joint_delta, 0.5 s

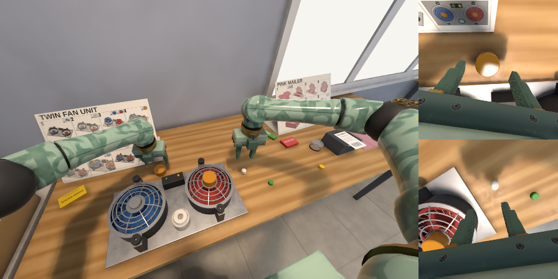R joints 90 57 -95 105 114 -97 93, 466 -291 941, 0 1 -100, -26 -97 -1, 44. L joints 88 7 -103 57 104 -76 -120, 608 47 881, 19 -5 -98, -26 -97 -1, 74. Torso joints 342. Base. Camera 143 -29 1384, 70 -25 -67, -34 -94 0

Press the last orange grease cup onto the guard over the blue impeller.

R421498500445417580427500 B500500500
